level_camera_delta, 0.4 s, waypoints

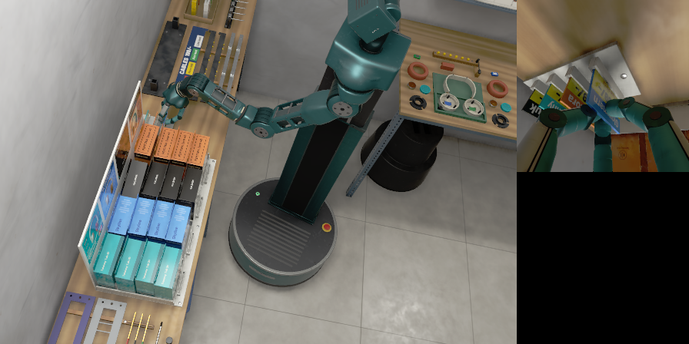R -117 1540 1121, -37 88 -29, 44 -11 -89, 1, tips 0 -6 151, 10 6 152, -7 4 152. Base. Camera 1594, 13 85 51, 99 -15 0

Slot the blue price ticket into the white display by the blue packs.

R499472500500500500499t500509495i486492492m513492491 B500500500
